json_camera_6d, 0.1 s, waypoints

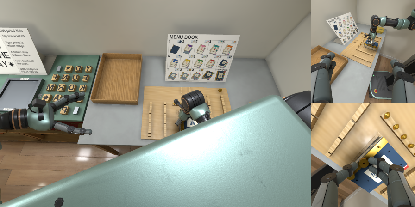R 149 91 770, 0 44 90, 72 -62 30, 25, tips 0 -21 145, 12 20 146, -12 21 146. L -256 33 497, 80 -7 59, 37 83 -41, 126, tips 0 75 145, 12 -74 147, -12 -74 147. Base. Camera 816, 0 -44 -90
{"right": {"position": [0.149, 0.091, 0.770], "rotation": [-0.693, -0.647, 0.318, 0.721, -0.623, 0.305], "gripper": 0.025, "thumb": [0.000, -0.021, 0.145], "index": [0.012, 0.020, 0.146], "middle": [-0.012, 0.021, 0.146]}, "left": {"position": [-0.256, 0.033, 0.497], "rotation": [0.463, -0.548, -0.696, 0.371, 0.834, -0.409], "gripper": 0.126, "thumb": [0.000, 0.075, 0.145], "index": [0.012, -0.074, 0.147], "middle": [-0.012, -0.074, 0.147]}, "base": [0.000, 0.000, 0.000]}

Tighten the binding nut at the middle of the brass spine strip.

{"right": {"position": [0.149, 0.090, 0.770], "rotation": [-0.956, -0.264, 0.130, 0.294, -0.858, 0.421], "gripper": 0.025, "thumb": [0.000, -0.021, 0.145], "index": [0.012, 0.021, 0.146], "middle": [-0.012, 0.020, 0.146]}, "left": {"position": [-0.256, 0.033, 0.497], "rotation": [0.467, -0.549, -0.694, 0.371, 0.833, -0.410], "gripper": 0.126, "thumb": [0.000, 0.075, 0.145], "index": [0.012, -0.074, 0.147], "middle": [-0.012, -0.074, 0.147]}, "base": [0.000, 0.000, 0.001]}
